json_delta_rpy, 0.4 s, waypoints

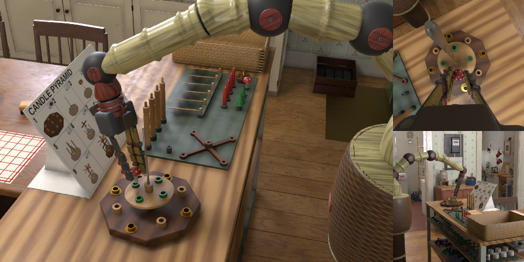R 725 148 122, -29 12 -95, 41 91 -1, 29. Base. Camera 365 1044 907, 18 -80 -57, -97 -23 2

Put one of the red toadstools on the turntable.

{"arm": {"position": {"x": 1.3, "y": -1.2, "z": -3.8}, "rotation": {"roll": -0.2, "pitch": -0.5, "yaw": 0.0}, "grip": 0.00}, "base": {"forward": 0.2, "left": 0.1, "turn_left": 0.1}}
